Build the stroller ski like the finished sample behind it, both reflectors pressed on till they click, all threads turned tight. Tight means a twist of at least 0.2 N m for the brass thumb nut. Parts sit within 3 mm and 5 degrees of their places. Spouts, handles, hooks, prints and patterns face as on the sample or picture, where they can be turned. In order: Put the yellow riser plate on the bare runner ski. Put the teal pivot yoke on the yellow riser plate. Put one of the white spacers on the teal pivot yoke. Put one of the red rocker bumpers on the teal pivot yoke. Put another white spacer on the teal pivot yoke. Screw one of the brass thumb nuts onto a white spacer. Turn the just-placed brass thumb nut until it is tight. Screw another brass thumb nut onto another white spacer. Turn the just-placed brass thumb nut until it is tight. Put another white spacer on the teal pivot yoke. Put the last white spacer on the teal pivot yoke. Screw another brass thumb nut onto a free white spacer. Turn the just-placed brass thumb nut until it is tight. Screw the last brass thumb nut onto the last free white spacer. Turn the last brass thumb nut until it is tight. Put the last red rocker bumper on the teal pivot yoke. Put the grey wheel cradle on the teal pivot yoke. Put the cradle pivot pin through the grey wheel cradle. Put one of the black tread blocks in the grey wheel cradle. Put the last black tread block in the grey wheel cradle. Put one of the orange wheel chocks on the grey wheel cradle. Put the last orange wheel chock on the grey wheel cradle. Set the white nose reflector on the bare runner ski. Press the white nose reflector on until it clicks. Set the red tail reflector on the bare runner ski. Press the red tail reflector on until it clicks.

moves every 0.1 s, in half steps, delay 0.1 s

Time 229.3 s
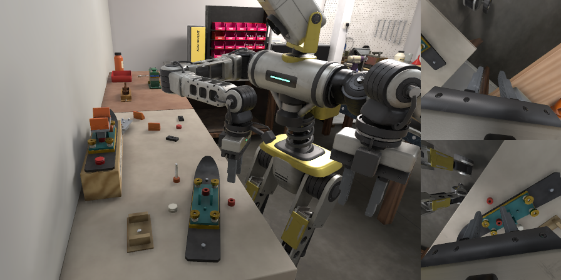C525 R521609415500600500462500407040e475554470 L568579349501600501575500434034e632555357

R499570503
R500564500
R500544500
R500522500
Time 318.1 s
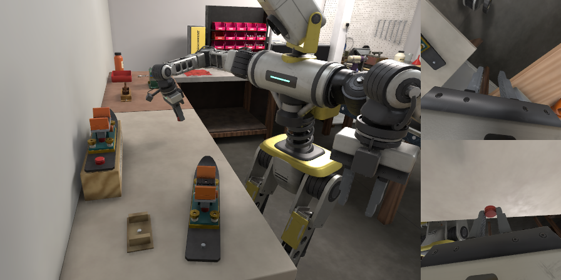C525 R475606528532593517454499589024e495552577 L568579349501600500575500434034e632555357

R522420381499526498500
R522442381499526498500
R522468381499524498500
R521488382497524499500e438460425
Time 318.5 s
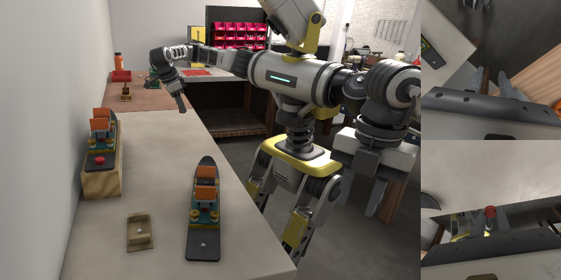C525 R480591503535593512471499596024e479543563 L568579349501600500575500434034e632555357

R521498382497526499500e444462419
R520500380498526501500e449466414
R522502379498526501500e455470405
R520502380498526501500e462474403
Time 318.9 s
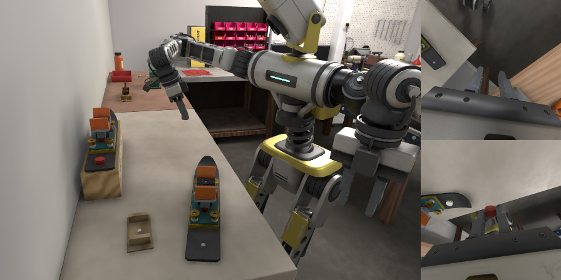C525 R485590478537593505489499599024e468536544 L568579349501600500575500434034e632555357

R520502380497526499500e470478400
R519502378497526499500
R517502379498526501500
R518500381498526501500
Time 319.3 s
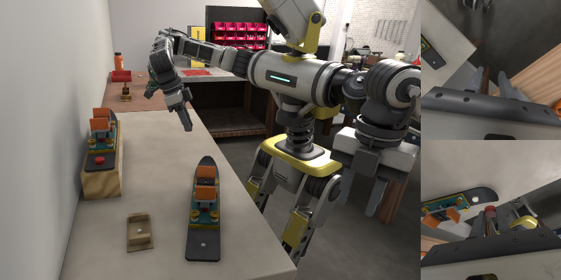C525 R489590453537593498507499600024e462532522 L568579349501600500575500434034e632555357

R520500380498526501500e500488397
R520502380498526501500e508488396
R517502379498526501500e515492398
R517502379498526501500e521498403
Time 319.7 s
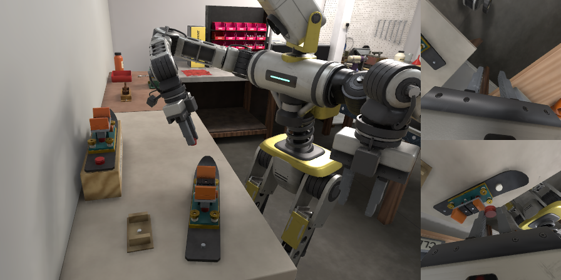C525 R494590428536593492525499597024e464529500 L568579349501600500575500434034e632555357

R517502379498526501500e529502400
R518502381498526501500e536504402
R518514381498524501500e542514402
R517536379498524501500e550528402
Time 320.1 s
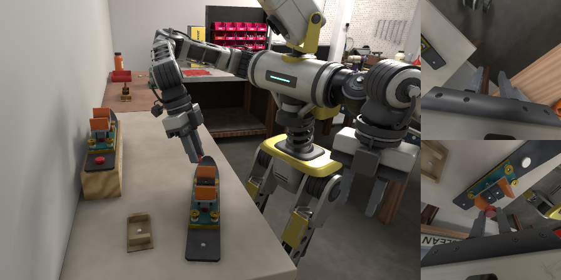C525 R498590403534593485543499590024e471531479 L568579349501600500575500434034e632555357

R515560384498526501500e556544402
R513576391498524501500e562558413
R510584413496518501500e558564425
R505588444497512503500
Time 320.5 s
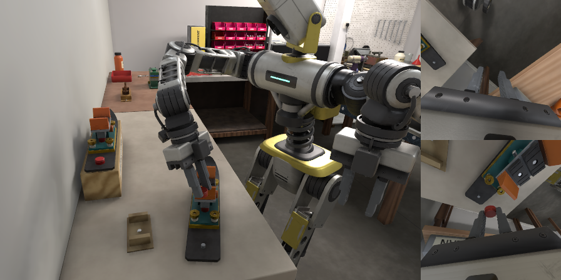C525 R502603379532593480557498582024e484542460 L568579349501600500575500434034e632555357

R499578471
R496562489
R497540497500502500500
R500518500
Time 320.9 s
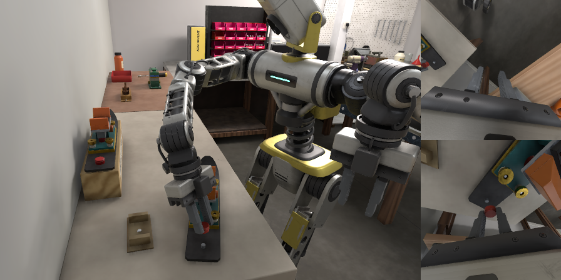C525 R502618374530593478560499580024e488551456 L568579349501600501575500434034e632555357

hold
hold
R498500501
hold
hold
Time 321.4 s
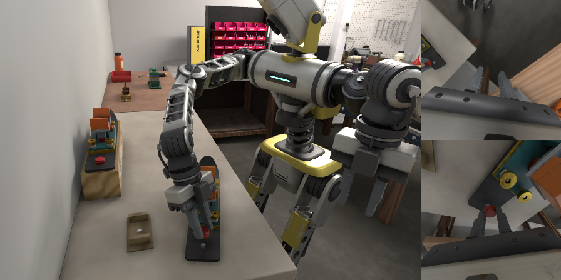C525 R502619374530593478561499580024e488551456 L568579349501600501575500434034e632555357

R501508491498500501500
R501514485
R502520487
R500522494501500502500
R500524500
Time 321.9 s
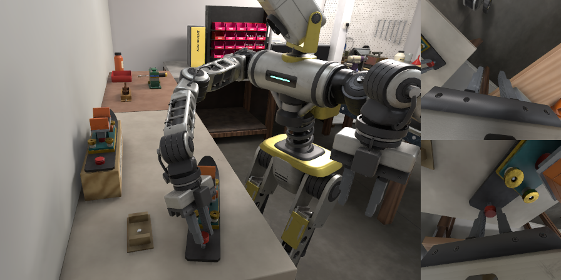C525 R503622371530593477561500580024e492555454 L568579349501600501575500434034e632555357

R500522500
R500514500
R500508500
hold
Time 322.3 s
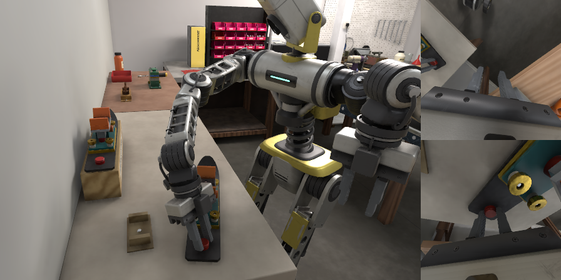C525 R503626371529593477561500580024e492557453 L568579349501600501575500434034e632555357

hold
hold
R500502500500500500514
hold
hold
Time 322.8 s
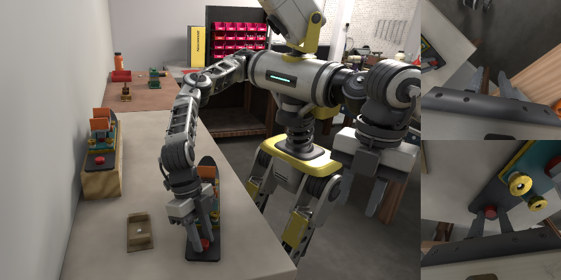C525 R503626371529593477561500580038e493557453 L568579349501600501575500434034e632555357

hold
R500492500
R502480499
R501476497
R502482499
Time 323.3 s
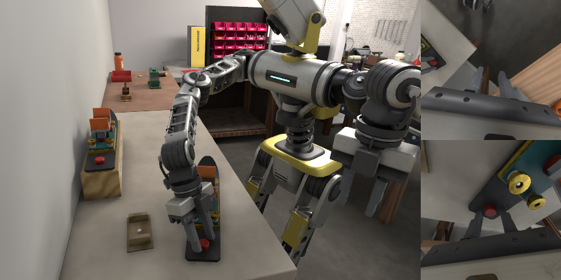C525 R503624371529593477561500580038e492555454 L568579349501600501575500434034e632555357

R502490499
hold
hold
R500500500500500500462
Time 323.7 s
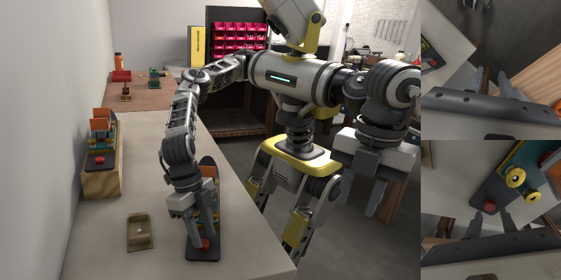C525 R503622371529593477561500579038e492554454 L568579349501600501575500434034e632555357

hold
hold
hold
R500502500
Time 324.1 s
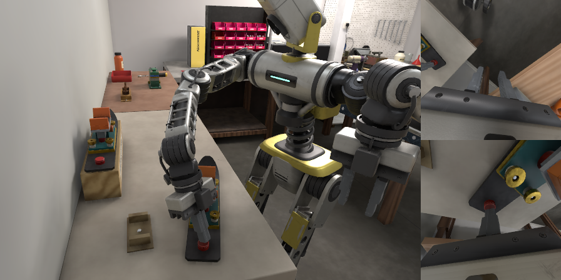C525 R503622371529593477561500579000e492554454 L568579349501600501575500434034e632555357

R500508500
R502516499
R503524497
R503530497
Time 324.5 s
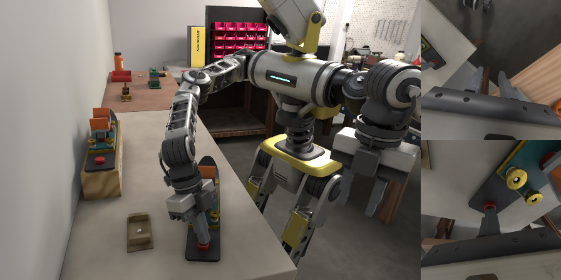C525 R503623371529593477561500579000e492556453 L568579349501600500575500434034e632555357

R505534496
R505536496
hold
R505534496
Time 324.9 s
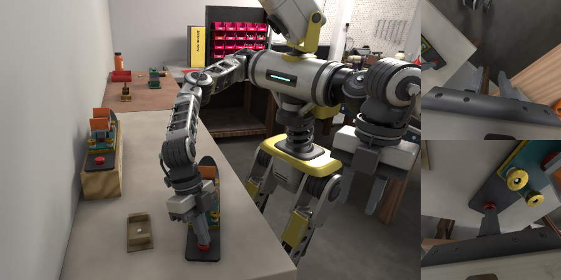C525 R503624371529593477561501579000e493556453 L568579350500600500575500434034e632554358

R503524497
R501512497e500496500
R502498499
R500488500
R498486501
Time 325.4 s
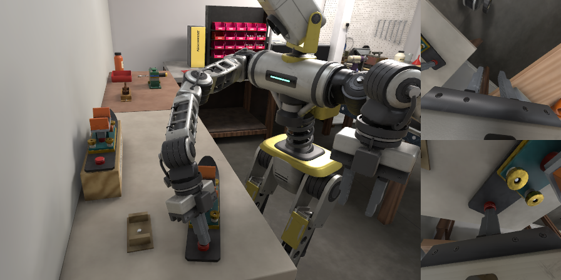C525 R503623371529593478560500580000e492554453 L568579349501600501575500434034e632555357

R498492501498500501538
hold
hold
hold
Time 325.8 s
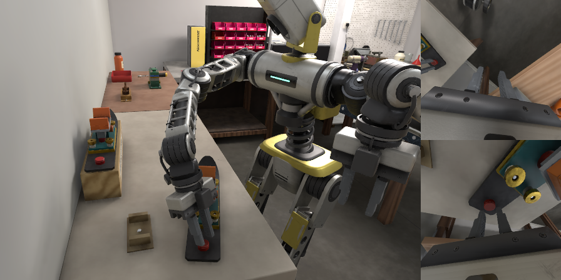C525 R503622371529593477561501580038e491553454 L568579349501600501575500434034e632555357

hold
R498510501
R498520501
R500524500
R500518500
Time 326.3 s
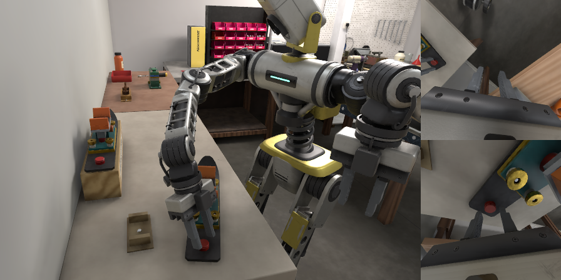C525 R503624371529593477561501580038e492556454 L568579349501600501575500434034e632555357

R500510500
hold
hold
R500500500500500500462
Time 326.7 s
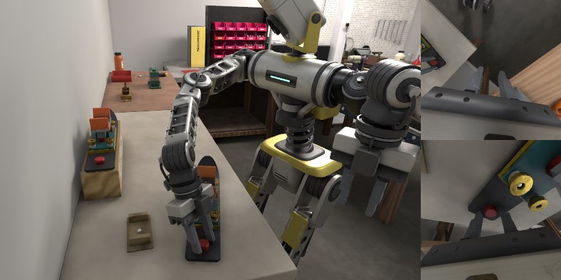C525 R503626371529593477561501580038e492556453 L568579349501600501575500434034e632555357

hold
hold
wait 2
R500494500
R500488500
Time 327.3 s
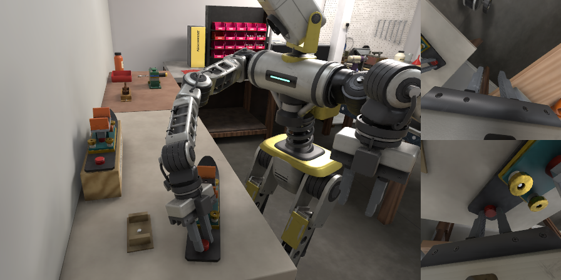C525 R503626371529593477560501580024e492556453 L568579349501600501575500434034e632555357

hold
R500492500
hold
hold
R501502502
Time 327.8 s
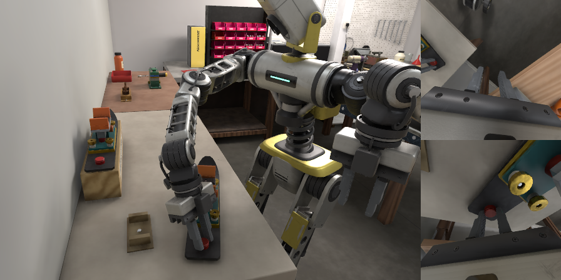C525 R503625371529593477561501580024e492556454 L568579349501600501575500434034e632555357

R500508500
hold
hold
R501500502
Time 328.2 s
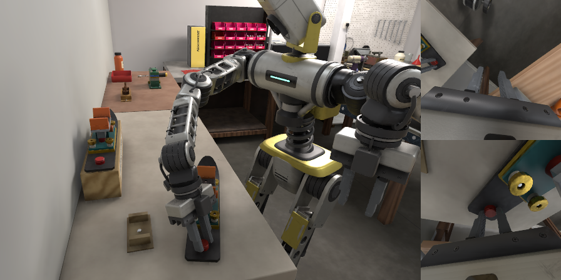C525 R503626371529593477561501580024e493557453 L568579349501600501575500434034e632555357

R501500502500500500514
hold
R500500500
hold
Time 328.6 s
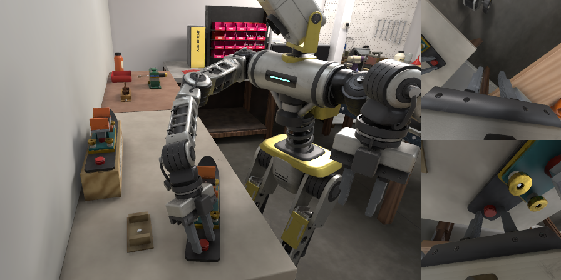C525 R503626371529593477561501580038e492556453 L568579349501600501575500434034e632555357

R500498500
R500484500
R500464500
R500438500
R500416500e485448507
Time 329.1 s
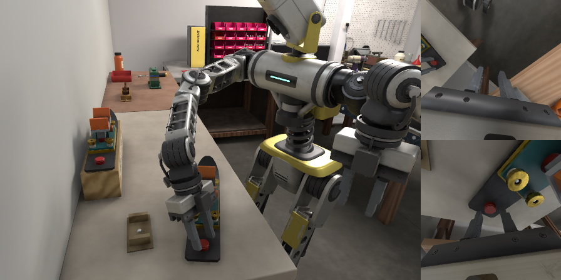C525 R503621371529593477561501580038e491552454 L568579349501600501575500434034e632555357

R500408500e491444505
R499408504e492442507
R492408521506494504500
R481410546511488513500
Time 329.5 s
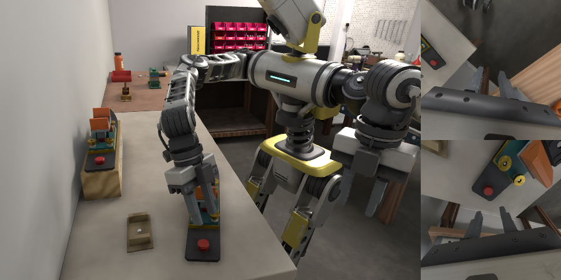C525 R502601372528593478560501580038e488539457 L568579349501600501575500434034e632555357

R468422578516480524500
R459436601521474533540e475418552
R456462603520472536540e477428554
R463486588518476530533e483450545
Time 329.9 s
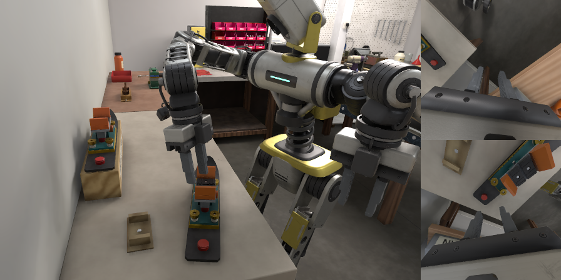C525 R495585389512599492547501588062e483523467 L568579349501600501575500434034e632555357

R476500556512484519500
R488502527505492509500
R496502508501498504500
hold
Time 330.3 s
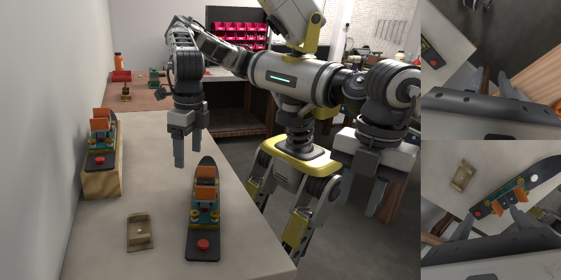C525 R491585400500600499537501593080e481519471 L568579349501600501575500434034e632555357

hold
hold
hold
hold
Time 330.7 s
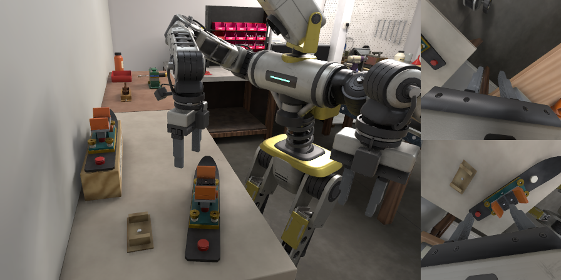C525 R491585400499600500538501593080e481519471 L568579349501600501575500434034e632555357

hold
hold
hold
hold
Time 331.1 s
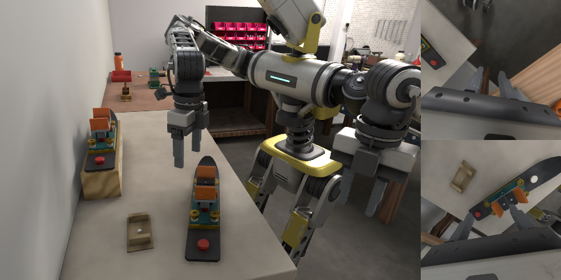C525 R491585400499600500538501593080e481519471 L568579349501600501575500434034e632555357

hold
hold
hold
hold
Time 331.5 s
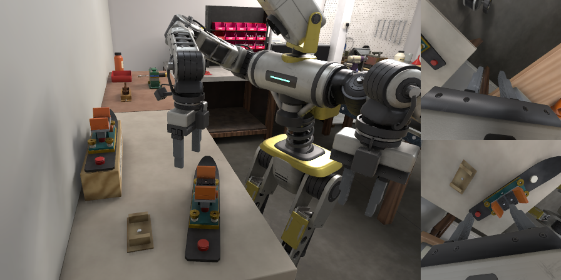C525 R491585400499600500538501593080e481519471 L568579349501600501575500434034e632555357

done
